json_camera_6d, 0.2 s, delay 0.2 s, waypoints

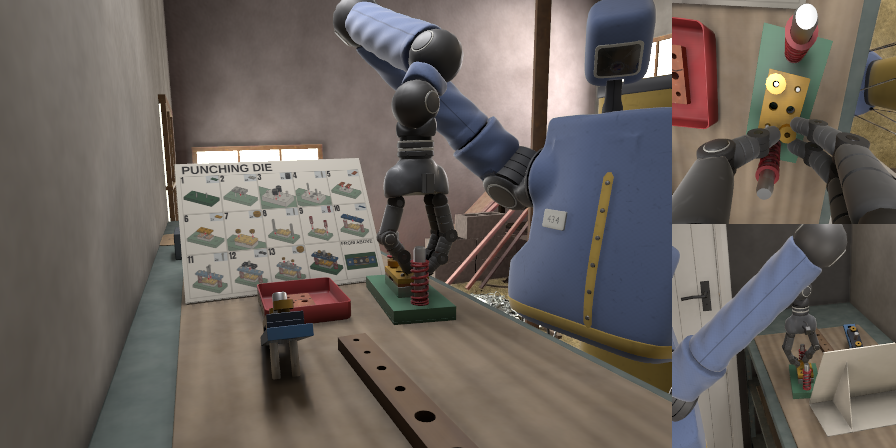R 138 65 796, 3 99 15, 95 -7 29, 10, tips 0 -16 175, 15 17 178, -15 16 177. Camera 281, -3 -99 -15
{"arm": {"position": [0.138, 0.065, 0.796], "rotation": [-0.300, -0.130, 0.945, 0.953, -0.075, 0.293], "gripper": 0.010, "thumb": [0.000, -0.016, 0.175], "index": [0.015, 0.017, 0.178], "middle": [-0.015, 0.016, 0.177]}}

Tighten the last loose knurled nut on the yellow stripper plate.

{"arm": {"position": [0.138, 0.065, 0.798], "rotation": [0.467, -0.147, 0.872, 0.884, 0.040, -0.466], "gripper": 0.000, "thumb": [0.000, 0.006, 0.164], "index": [0.015, -0.001, 0.170], "middle": [-0.015, -0.001, 0.170]}}
